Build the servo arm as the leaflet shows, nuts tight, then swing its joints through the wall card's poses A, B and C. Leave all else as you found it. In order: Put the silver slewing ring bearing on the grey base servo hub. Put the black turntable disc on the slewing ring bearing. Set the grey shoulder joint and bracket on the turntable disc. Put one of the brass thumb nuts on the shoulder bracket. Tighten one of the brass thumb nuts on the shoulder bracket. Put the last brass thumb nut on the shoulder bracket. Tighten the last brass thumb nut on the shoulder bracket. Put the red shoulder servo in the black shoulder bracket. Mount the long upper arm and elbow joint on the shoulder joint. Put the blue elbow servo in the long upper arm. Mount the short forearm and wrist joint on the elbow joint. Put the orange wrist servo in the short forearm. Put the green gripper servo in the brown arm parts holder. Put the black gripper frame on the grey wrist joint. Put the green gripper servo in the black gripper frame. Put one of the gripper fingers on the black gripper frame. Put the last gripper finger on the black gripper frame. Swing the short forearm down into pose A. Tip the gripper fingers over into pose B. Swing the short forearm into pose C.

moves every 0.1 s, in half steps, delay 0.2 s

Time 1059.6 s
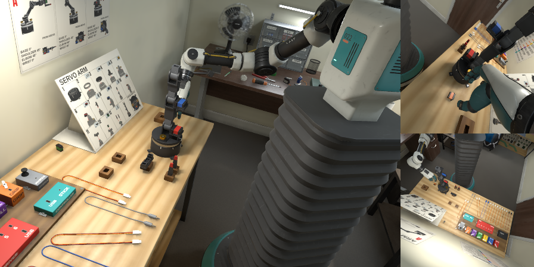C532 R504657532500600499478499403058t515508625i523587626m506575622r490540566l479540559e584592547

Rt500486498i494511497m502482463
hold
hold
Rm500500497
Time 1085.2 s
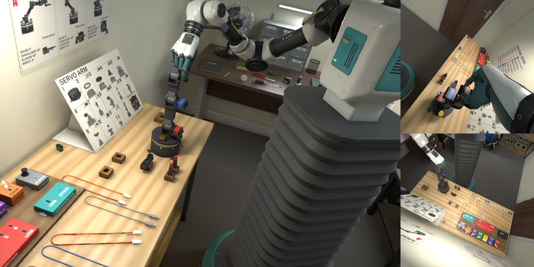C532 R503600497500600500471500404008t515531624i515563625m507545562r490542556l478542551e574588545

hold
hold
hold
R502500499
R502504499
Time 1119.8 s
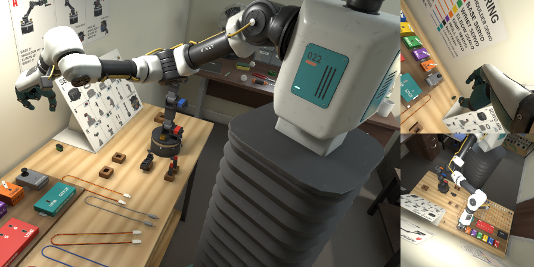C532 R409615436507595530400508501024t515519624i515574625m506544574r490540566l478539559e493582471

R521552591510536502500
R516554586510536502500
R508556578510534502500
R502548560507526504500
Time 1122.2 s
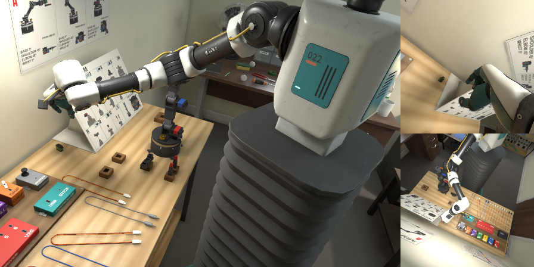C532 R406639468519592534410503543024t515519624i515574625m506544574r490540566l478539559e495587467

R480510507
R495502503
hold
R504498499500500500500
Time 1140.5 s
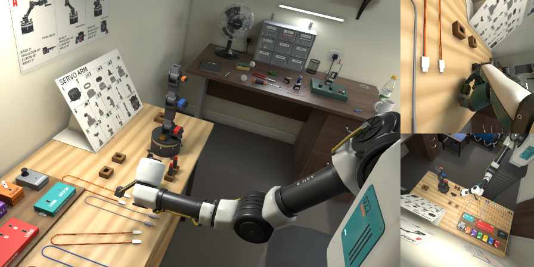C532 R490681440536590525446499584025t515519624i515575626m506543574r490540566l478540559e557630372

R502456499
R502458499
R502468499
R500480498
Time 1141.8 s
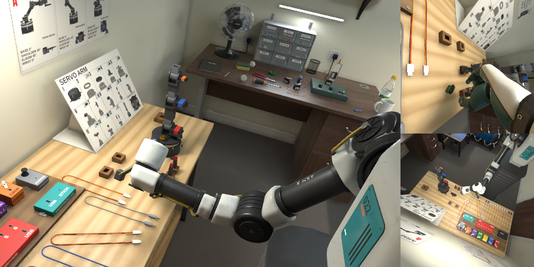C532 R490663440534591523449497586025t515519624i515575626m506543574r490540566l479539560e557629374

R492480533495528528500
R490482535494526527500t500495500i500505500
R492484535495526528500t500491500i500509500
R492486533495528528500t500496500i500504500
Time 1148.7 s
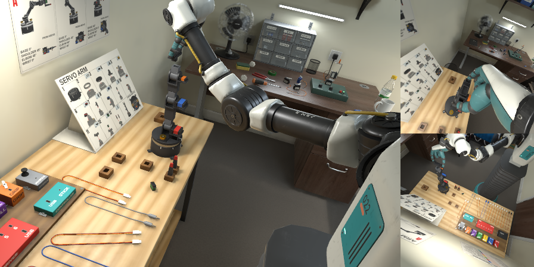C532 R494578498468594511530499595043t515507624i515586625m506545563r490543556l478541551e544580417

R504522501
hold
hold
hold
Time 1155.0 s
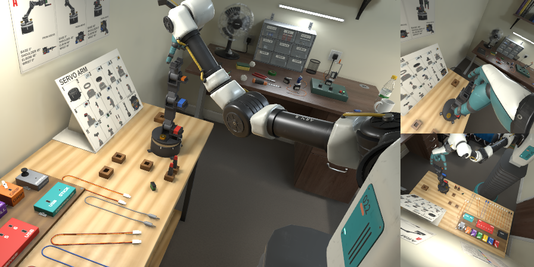C532 R488583492472596511503490599061t515495624i515598625m506544574r490540566l479539560e547589415

R486540456513462491500
R488544456510462492500
R492546455510462492500
R496546456511462490500
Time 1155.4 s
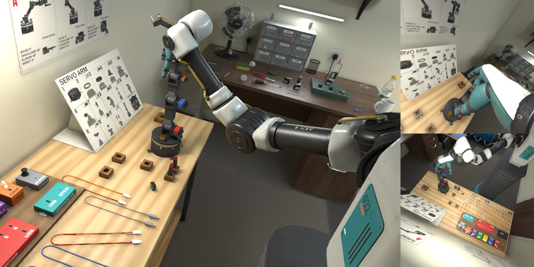C532 R484592483476596512476482596061t515495624i515598625m506544574r490540566l479539560e553600414

R498546458511462490500
R499546461510462492500
R501548461510462492500
R503548462511462490500
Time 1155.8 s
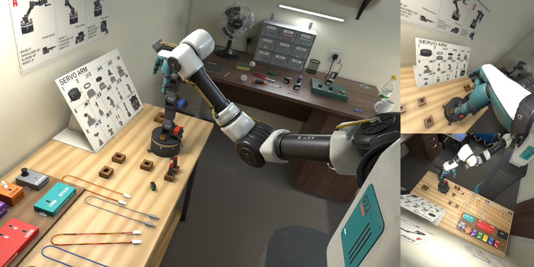C532 R483603474480597513448478582061t515495624i515598625m506544574r490540566l479539560e562608413

R503548462511462490500
R505550460510462492500
R507552461510462492500
R507550463510462492500
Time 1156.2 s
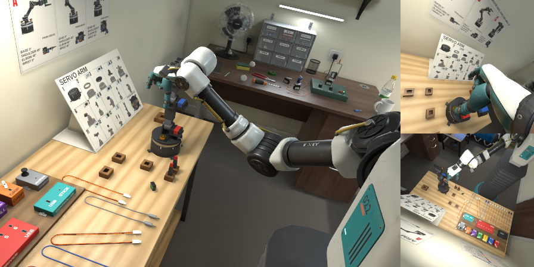C532 R483613468482597515429476566061t515495624i515598625m506544574r490540566l479539560e572614412

R507552463513462491500
R509550463513462491500
R510550465511462490500
R510550465510462492500
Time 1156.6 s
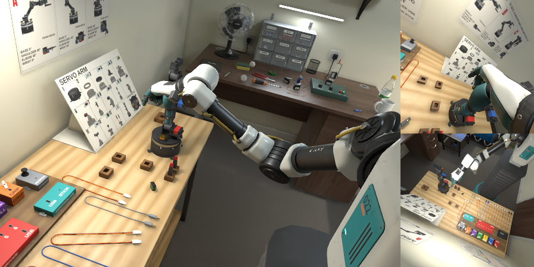C532 R485624461484597519413477543061t515495624i515598625m506544574r490540566l479539560e580617412

R510554465510462492500
R511554464510462492500
R510552465511462490500
R512550466511462490500
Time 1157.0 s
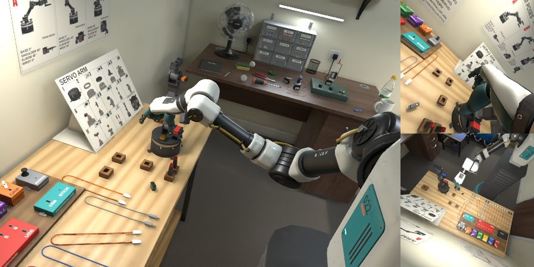C532 R486635454485596522403481517061t515495624i515598625m506544574r490540566l479539560e587620411

R512552468511462490500
R512552468510462492500
R511552470510462492500
R511554470511462490500
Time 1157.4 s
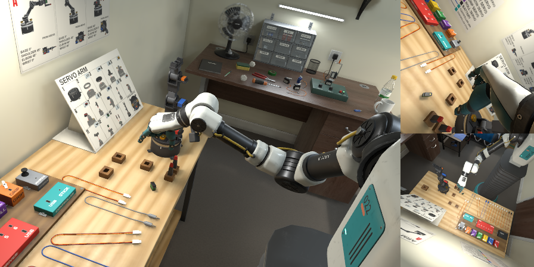C532 R488646448485596525401488489061t515495624i515598625m506544574r490540566l479539560e590622409

R511556472513462491500
R508556473510464492500
R507556481510468492500
R505554487508478494500
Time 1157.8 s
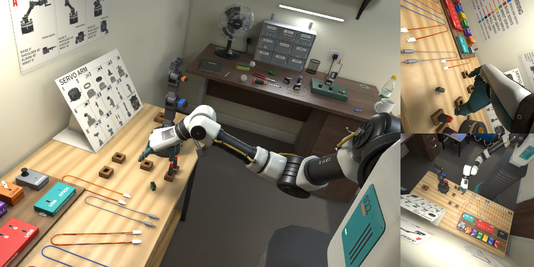C532 R490658443484594529407496463061t515495624i515598625m506544574r490540566l479539560e590624406

R503548495
R503534497
R500514498500500500500
hold
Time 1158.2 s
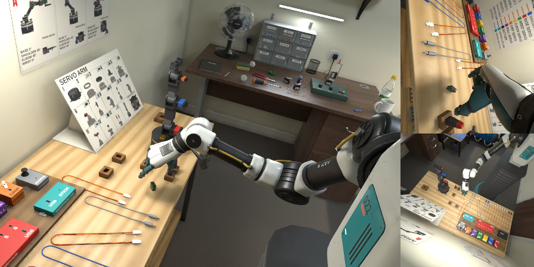C532 R491669441484594530413501451061t515495624i515598625m506544574r490540566l479539560e589626402

hold
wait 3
R498496500
hold
hold
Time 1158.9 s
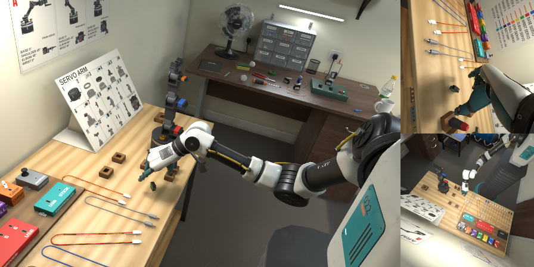C532 R491670441484594530413501451061t515495624i515598625m506544574r490540566l479539560e588627402

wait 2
Ri502501500m500500505
Rt500497500i504504500m499502521
Rt500495499i507506499m499522542
Rt500494499i507506499m500555544
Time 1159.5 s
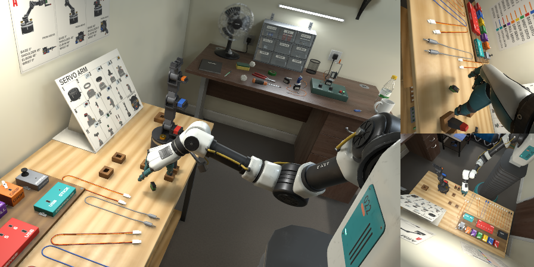C532 R491670441484594530413501451063t515494624i517600625m506543582r490540566l479539560e588627402

Rm501553528
Rm501535508
Rm501517500
hold
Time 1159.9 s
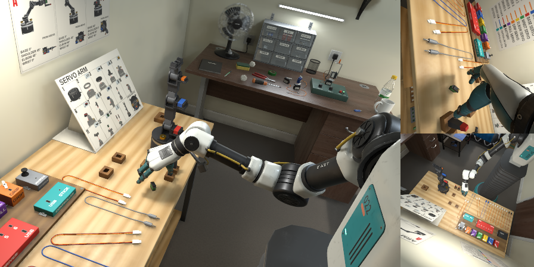C532 R491670441484594530413501451096t515488623i524606624m506598626r490540566l479539560e588627402

Rm500505499
Rt500507501i500495501m500496499
R501500496
R501504496500498500500t500514501i500487501m500488500
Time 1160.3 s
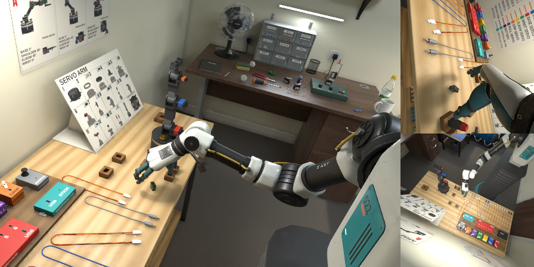C532 R491670441484594530413501451096t515490624i524604625m506605625r490540566l479539560e588627402

R501508496t500506500i500488500m500488500
R499508496t500512500i500489500m500488500
R499512496t500512500i500489500m500488500
R499516496t500514500i500488500m500488500
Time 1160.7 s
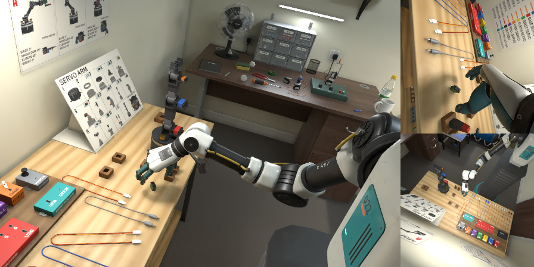C532 R491672441483594530413501450073t515502624i523590625m506591625r490540566l479539560e587627401

R501520496500498502500t500512500i500489500m500488500
R501524496t500510500i500488500m500488500
R501528496t500509500i500495500m500493500
R501524496t500502500i500494500m500495500
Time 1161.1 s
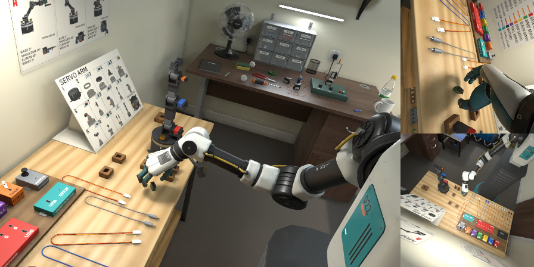C532 R491677440482594530414500449042t515518624i523575626m506575625r490540566l479539560e587628400

R500512498t500503500m500497500
Rt500501500m500499500
Rt500508498i500496499m500496499r500500499l500500499
Rt500505500i500494500m500495500r500500501l501500500
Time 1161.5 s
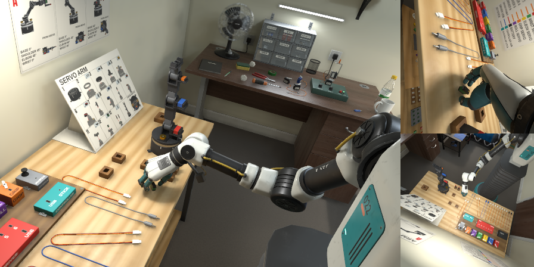C532 R490680440482594530414500449032t515523625i523570626m506570625r490540566l479539560e586628399

hold
Rt500501501i500496500m500496501r500500501
Rt500504500i500494500m500495500
Rt500505500m500495500
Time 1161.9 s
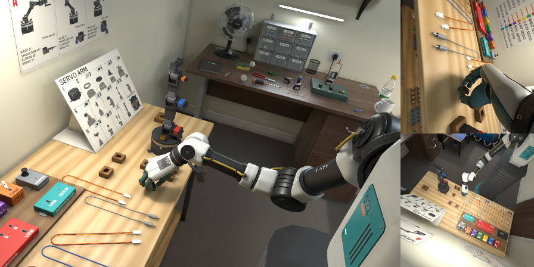C532 R490680440482594530414500449022t515528624i523564626m506565625r490540566l479539560e586628399

Rt500505500i500495500m500495500
Rt500504500i500494500m500495500
Rt500505500i500494500m500495500
Rt499500500i500499500m500494500
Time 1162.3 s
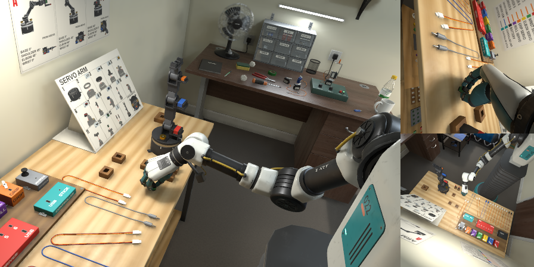C532 R490680440482594530414500449011t515533625i524558626m506559626r490540566l479539560e586628399

Rt500505499i499497499m500498499
Rt501513496i499494497m500496497r500500498l500500498
Rt502521492i498490496m500494495r500500497l500500497
Rt502522492i498490496m499491496
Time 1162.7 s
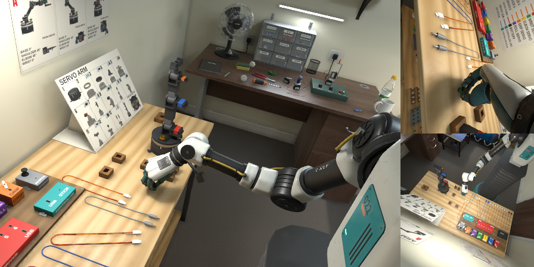C532 R490680440482594530414500449008t515533625i524556626m506557626r490540566l479539559e586628399

Ri498489496m499490496r500500497l501500497
Rr500500497
Rl500500498
Ri497489496r500500497l500500498
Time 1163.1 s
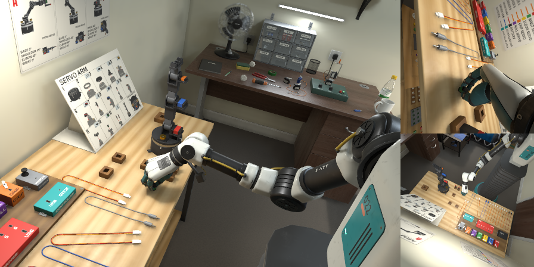C532 R490680440482594530414500449007t515534624i525555626m506557626r491540561l480539555e586628399

hold
R500484498t503520493m499490495r499500497l500501498
R500468498
R502454500500502500500
R501446502500504500500r500501499l500501499
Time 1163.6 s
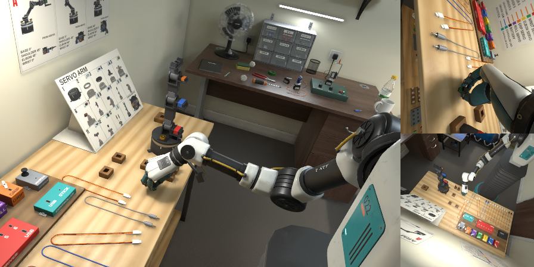C532 R490679440482594530414500449007t515534624i524555626m506557625r490540558l479540553e587628400

R499430512500510500500
R498412524500516500500
R496396532500522500500r500501499l500501499
R494390534502522500500
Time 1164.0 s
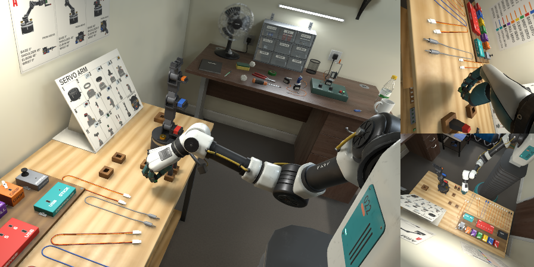C532 R490667442484594530411500454007t515534624i524555626m506557625r490541557l478541552e588625404

R492386535501522502500
R490386533500524502500r500501499
R490386533500524500500
R490384533502522500500
